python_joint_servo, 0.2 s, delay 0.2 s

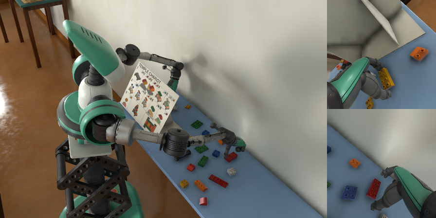R joints 92 31 -112 58 93 -31 9, 687 -194 52, 0 -1 -100, 93 36 0, 89, tips 15 -5 124, 23 99 125, 6 99 125, -10 40 66, -21 39 59. L joints 90 42 -114 46 131 -88 -154, 520 355 28, 18 -9 -98, 83 55 10, 73, tips 15 -3 125, 24 -91 125, 6 -90 125, -10 -40 66, -21 -39 60. Torso joints 246. Base. Camera -26 -1215 1285, 24 74 -63, 96 -28 3
right.servo_j([1.607, 0.545, -1.950, 1.013, 1.624, -0.536, 0.157])
right.gripper.move(0.089)
right.move_thumb(0.015, -0.005, 0.124)
right.move_index(0.023, 0.099, 0.125)
right.move_middle(0.006, 0.099, 0.125)
right.move_ring(-0.010, 0.040, 0.066)
right.move_little(-0.021, 0.039, 0.059)
left.servo_j([1.563, 0.734, -1.992, 0.803, 2.294, -1.534, -2.695])
left.gripper.move(0.073)
left.move_thumb(0.015, -0.003, 0.125)
left.move_index(0.024, -0.091, 0.125)
left.move_middle(0.006, -0.090, 0.125)
left.move_ring(-0.010, -0.040, 0.066)
left.move_little(-0.021, -0.039, 0.060)
torso.move(0.246)
base.move(0.000, 0.000, 0.000)

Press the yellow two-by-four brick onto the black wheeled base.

right.servo_j([1.606, 0.544, -1.948, 1.010, 1.627, -0.537, 0.154])
right.move_little(-0.021, 0.040, 0.059)
left.servo_j([1.540, 0.722, -1.985, 0.779, 2.292, -1.526, -2.708])
left.gripper.move(0.059)
left.move_thumb(0.015, -0.009, 0.125)
left.move_index(0.024, -0.083, 0.125)
left.move_middle(0.006, -0.082, 0.125)
left.move_ring(-0.010, -0.040, 0.065)
left.move_little(-0.020, -0.039, 0.060)
